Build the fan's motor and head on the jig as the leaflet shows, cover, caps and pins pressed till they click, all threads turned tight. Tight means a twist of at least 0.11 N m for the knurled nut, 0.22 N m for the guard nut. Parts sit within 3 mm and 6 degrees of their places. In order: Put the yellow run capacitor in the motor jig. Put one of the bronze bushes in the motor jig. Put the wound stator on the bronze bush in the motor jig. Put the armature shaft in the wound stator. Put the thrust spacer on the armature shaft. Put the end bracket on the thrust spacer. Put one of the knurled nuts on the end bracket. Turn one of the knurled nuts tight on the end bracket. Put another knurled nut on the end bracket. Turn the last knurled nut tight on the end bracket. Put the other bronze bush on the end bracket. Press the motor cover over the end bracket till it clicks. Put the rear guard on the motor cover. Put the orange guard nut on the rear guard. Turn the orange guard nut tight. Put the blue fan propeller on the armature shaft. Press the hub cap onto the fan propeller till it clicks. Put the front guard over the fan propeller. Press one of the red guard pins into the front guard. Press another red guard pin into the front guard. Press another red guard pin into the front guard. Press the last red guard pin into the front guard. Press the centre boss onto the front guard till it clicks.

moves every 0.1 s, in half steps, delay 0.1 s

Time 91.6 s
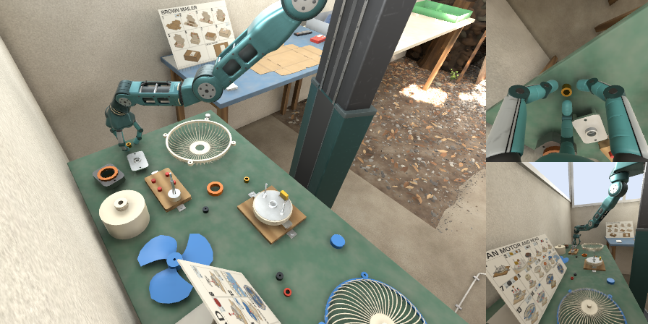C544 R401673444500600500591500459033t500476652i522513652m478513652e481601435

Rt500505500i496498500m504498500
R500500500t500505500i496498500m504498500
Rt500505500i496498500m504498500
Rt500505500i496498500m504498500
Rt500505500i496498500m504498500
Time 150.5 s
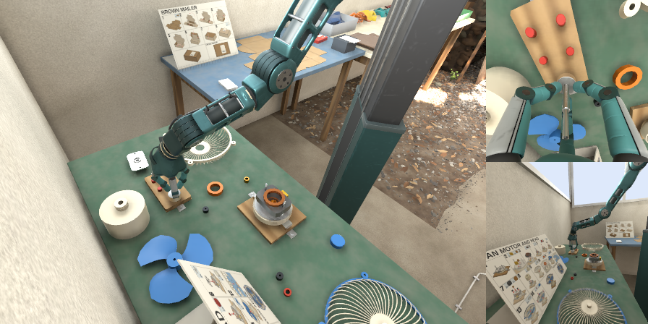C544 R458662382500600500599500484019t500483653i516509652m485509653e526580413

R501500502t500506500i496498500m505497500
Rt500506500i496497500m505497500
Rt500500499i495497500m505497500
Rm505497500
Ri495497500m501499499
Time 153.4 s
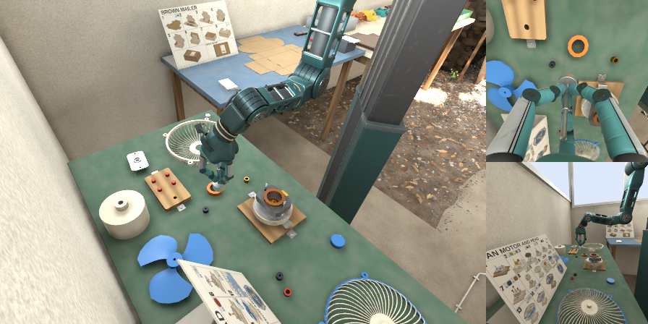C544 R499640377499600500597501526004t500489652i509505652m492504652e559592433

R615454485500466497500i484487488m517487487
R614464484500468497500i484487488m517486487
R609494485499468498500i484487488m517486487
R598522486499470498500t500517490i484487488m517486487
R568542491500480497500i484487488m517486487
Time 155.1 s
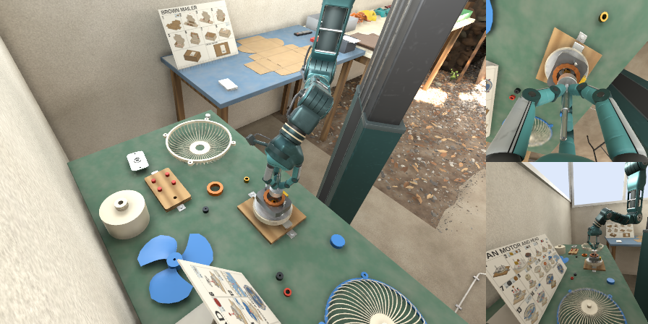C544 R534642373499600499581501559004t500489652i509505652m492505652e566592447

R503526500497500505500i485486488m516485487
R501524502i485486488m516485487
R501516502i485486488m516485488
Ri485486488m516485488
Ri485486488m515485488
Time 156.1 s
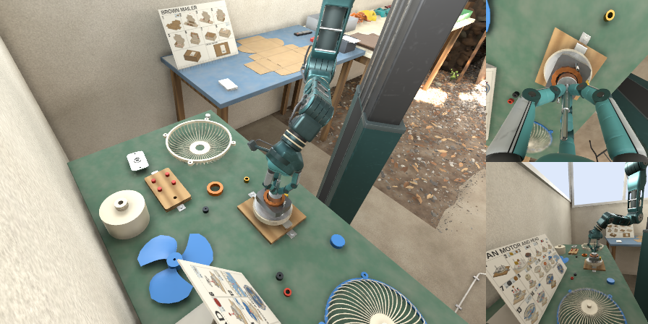C544 R534647373497600498581504559004t500489652i509505652m492505652e566592449

R500510500i485486488m515485488
R501510502t500518490i485486488m515485488
R501510502i486486489m515485488
R500508500i486486489m515485488
R500508500i486486489m515485488
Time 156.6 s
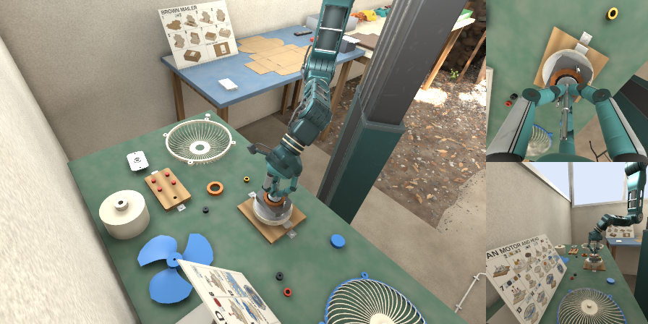C544 R534650373497600498581504559004t500489652i509505652m492505652e566592449

R500506500i486486489m515485488
Ri486486489m515485488
Ri486486489m515485488
Ri486486489m515485488
R500502500t500515492i487489491m514489491
Rt500506497i495495497m505494497
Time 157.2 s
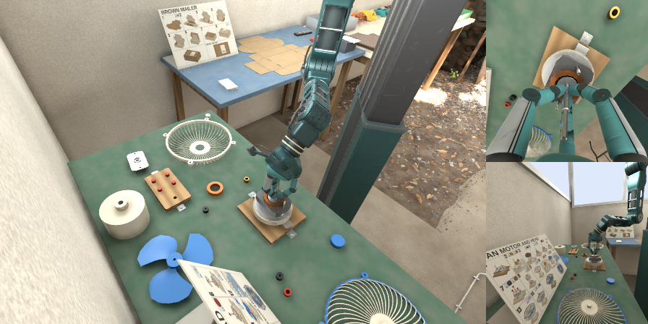C544 R534651373497600497581504559004t500489652i509505652m492505652e566592449

Rt500499500i501500500m499500500
Rt500499500
Rt500499500i501501500m498501500
Rt500498500i502501500m498501500
Rt500496500i504502500m496503500
Rt500490500i510505500m490506500
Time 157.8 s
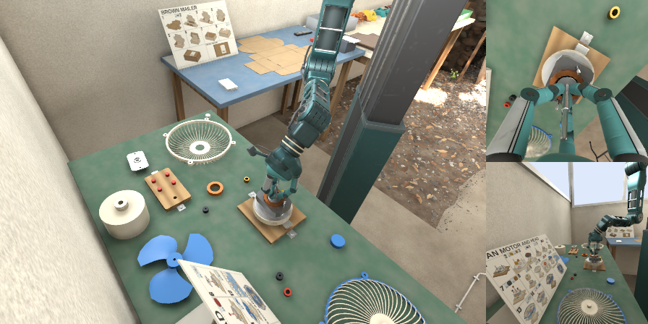C544 R534651373497600498581504559010t500486653i512507652m490506653e566592449

Rt500489500i510506500m489506500
Ri507504500
hold
hold
R500498500
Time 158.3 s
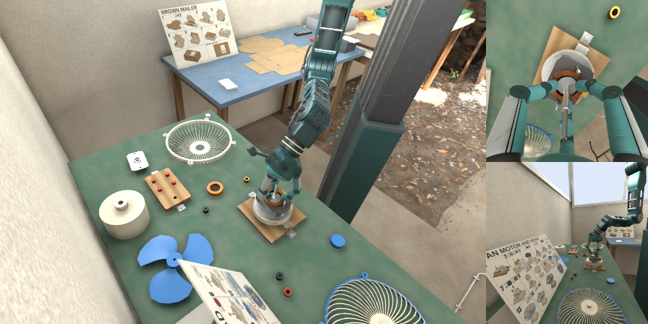C544 R534651373497600498581504559033t500474653i521512652m479512653e566592449

R500478500
R500452500
R500424500
R499404498
R490418488500498500500
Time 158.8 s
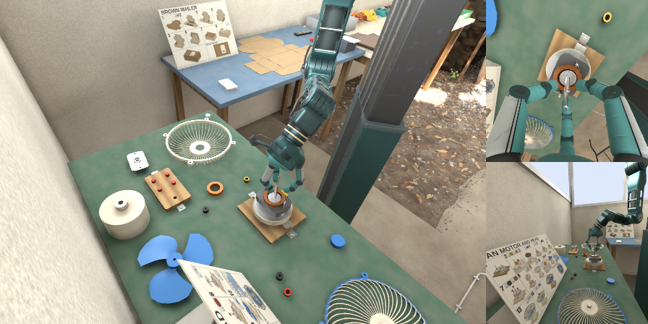C544 R534637373496600497581505559034t500474653i521512652m478512653e566592448

R477450475500494500500
R460502458502490499500
R451546444502486499500
R447580440500484500500
R450596446498486501500
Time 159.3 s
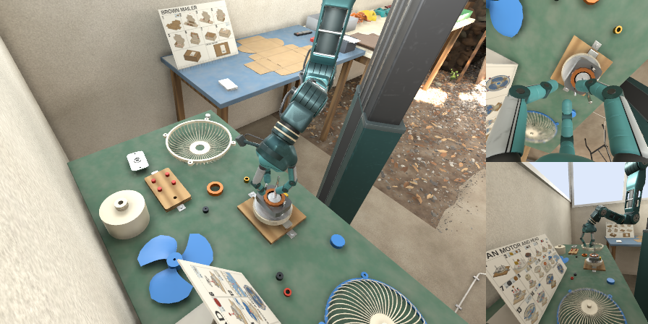C544 R524640362497600498575503566034t500474653i521512652m478512653e562592436

R455604452498488501500
R460604455498488501500
R468588464498490501500
R477564475498494501500
R487536487
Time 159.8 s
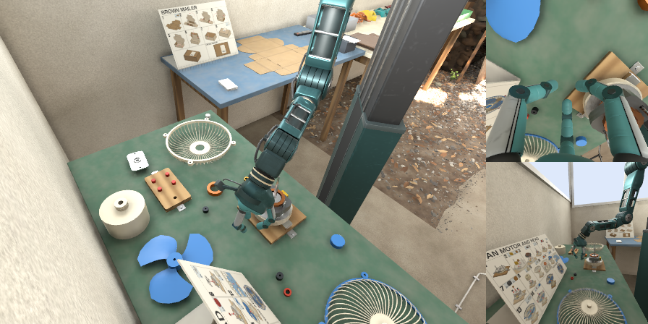C544 R515663352498600498569503572034t500474653i521512652m478512653e556591424

R496514495498498501500
hold
hold
hold
B502500505
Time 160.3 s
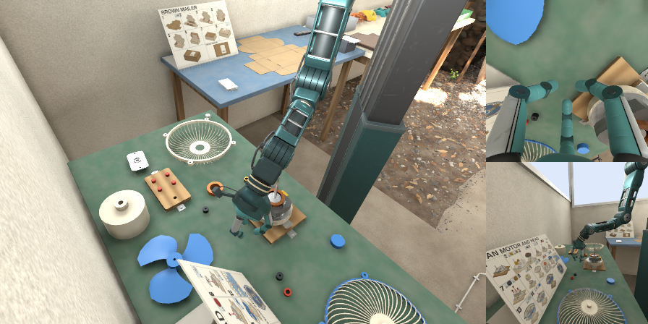C544 R514664351497600497568504573034t500474653i521512652m478512653e556591423

B506500516
B512500531
B517501544
R499500498 B521501556
B525501565
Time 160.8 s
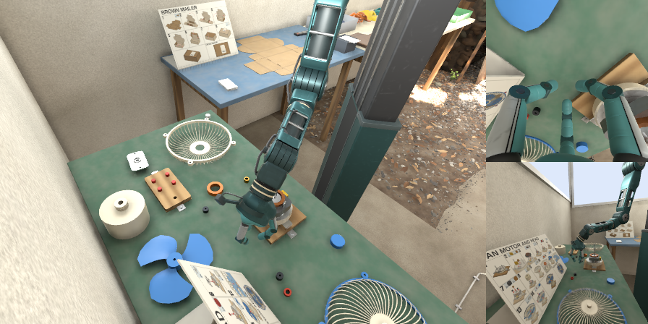C544 R519664343497600497557504582034t500474653i521512652m478512653e551591421

B528502572
B529502577
B530502579
B530502577
B529502575
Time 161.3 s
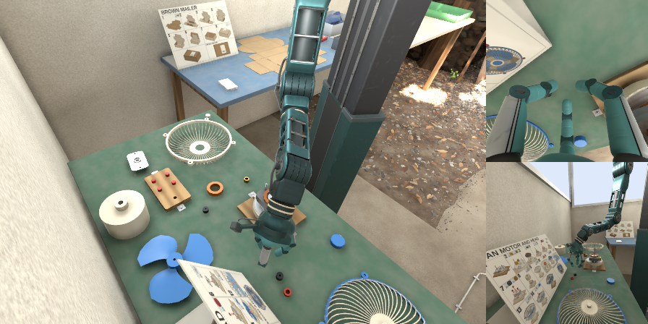C544 R530664331498600496535504594034t500474653i521512652m478512653e541591413

B527502569
B524502561
B519501550
B514501537
R501500502 B510501525
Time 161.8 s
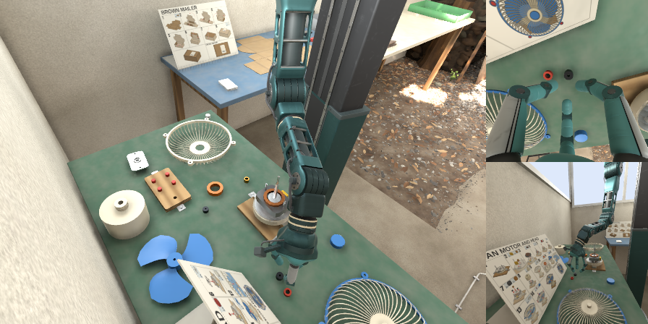C544 R541664323499600496515504599034t500474653i521512652m478512653e535591406

B505500512
R498500501
hold
hold
hold
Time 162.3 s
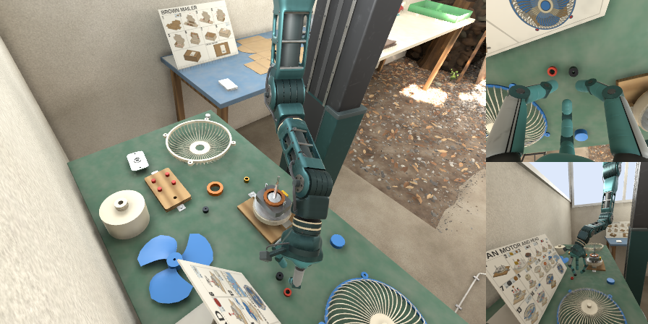C544 R542664323499600496513504599034t500474653i521512652m478512653e534591406

hold
R495510478503496500500
R490518459504492499500
R488520451506492498500
R490520456506494498500
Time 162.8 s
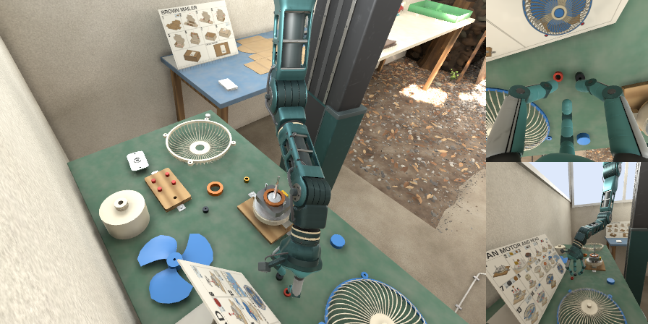C544 R541667317500600499509501600034t500474653i521512652m478512653e535588397

R493512472503496500500
R497502490
hold
hold
hold
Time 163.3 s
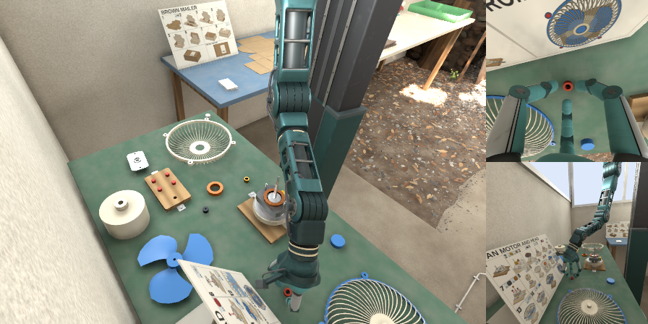C544 R540669313500600500507500600034t500474653i521512652m478512653e535586391

hold
hold
R501506502
R501514504
R500522503
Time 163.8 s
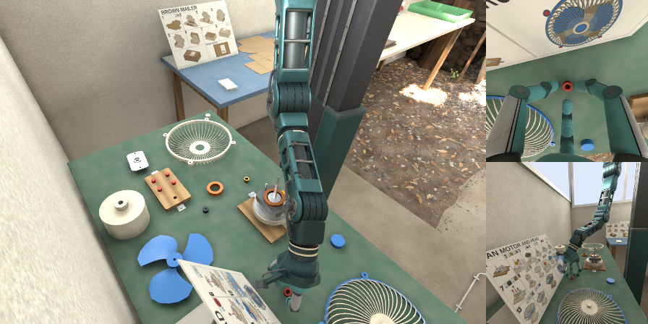C544 R540671313500600500507500600034t500474653i521512652m478512653e535586391

R498526501
R500518500
R500508500
hold
Rm499501500
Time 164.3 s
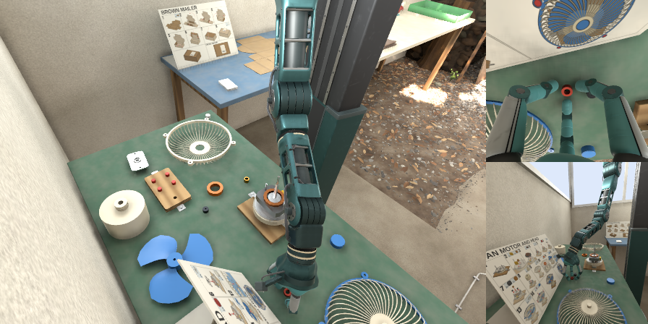C544 R540673313500600500507500600033t500475653i521512652m479512652e535586389

Rt500503500i498499500m502499500
Rt500505500i496498500m504498500
Rt500505500
Rt500505500i496498500m504498500
Rt500505500i496498500m504498500
Rt500505500i496498500m504498500
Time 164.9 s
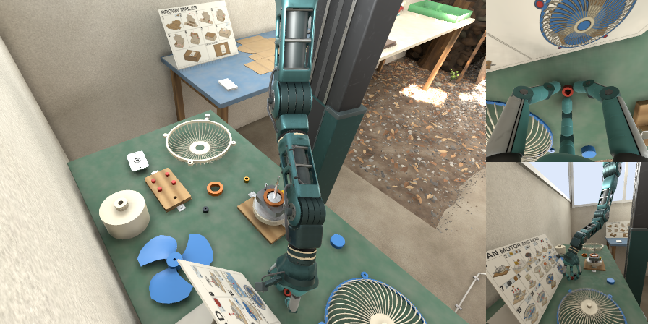C544 R540673313500600499507501600023t500480653i517510652m483510652e535586389

Rt500505500i496498500m504498500
Rt500505500i496498500m504498500
Rt500506500i496498500m504498500
Rt500503498i497498498m503498498
Rt500505497i493496496m507496496
Rt500506496i491495495m509495495
